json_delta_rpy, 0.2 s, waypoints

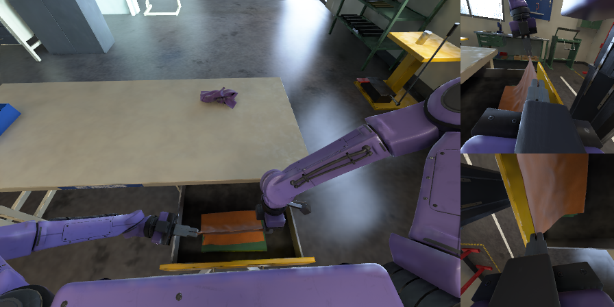R 252 -135 861, -27 0 -96, 96 -1 -27, 2. L 256 110 850, -18 -98 -3, -98 18 -7, 2. Base. Head -3 54. Camera 123 -4 1475, 58 -3 -81, -5 -100 0

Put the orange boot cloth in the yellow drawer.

{"right": {"position": {"x": -22.5, "y": 0.3, "z": -39.6}, "rotation": {"roll": 0.2, "pitch": 2.8, "yaw": 0.0}, "grip": 0.00}, "left": {"position": {"x": -22.8, "y": 0.3, "z": -37.5}, "rotation": {"roll": 9.8, "pitch": -0.8, "yaw": -2.3}, "grip": 0.00}, "base": {"forward": -1.1, "left": 0.0, "turn_left": 0.0}}
